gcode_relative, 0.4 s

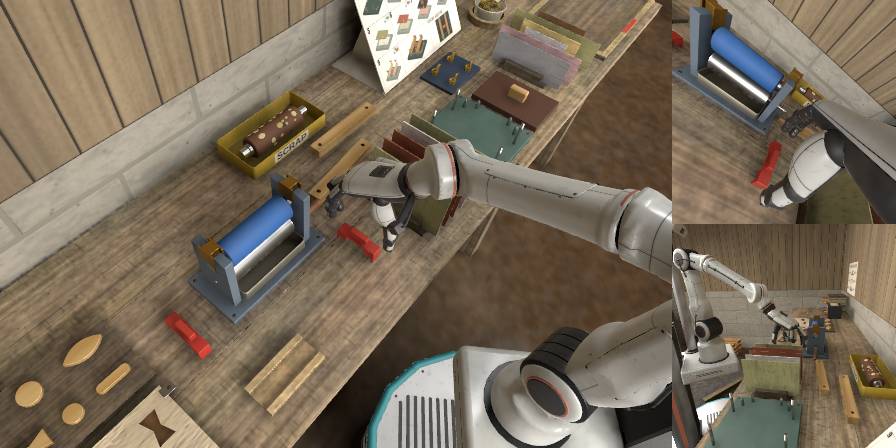R 406 -296 82, -1 0 -100, 82 -57 0, 116, tips 21 -2 177, 34 135 178, 9 135 177, -14 57 94, -31 55 84. Base. Camera 449 299 915, 1 -58 -82, -99 -9 5

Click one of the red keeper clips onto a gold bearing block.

G91 G1 X0.9 Y-0.1 Z-7.8 A0.0 B0.0 C0.0 S112.6
M100 (index) 0.0 -2.7 0.2
M100 (middle) 0.0 -2.6 0.2
